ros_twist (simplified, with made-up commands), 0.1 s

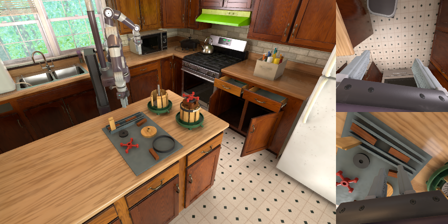R 11 -502 1096, 1 1 -100, 54 84 1, 26. L 319 186 1272, 0 -1 -100, 1 100 -1, 94. Base. Camera -99 -1649 1777, 30 77 -57, 92 -38 -3

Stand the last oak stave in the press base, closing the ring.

right_twist: {linear: {x: -0.257, y: -0.120, z: -0.017}, angular: {x: -0.01, y: -0.06, z: 1.37}}
right_gripper: {position: 0.026}
left_twist: {linear: {x: 0.000, y: 0.000, z: 0.000}, angular: {x: 0.00, y: 0.00, z: 0.00}}
left_gripper: {position: 0.094}
cmd_vel: {linear: {x: 0.000, y: 0.000}, angular: {z: 0.00}}
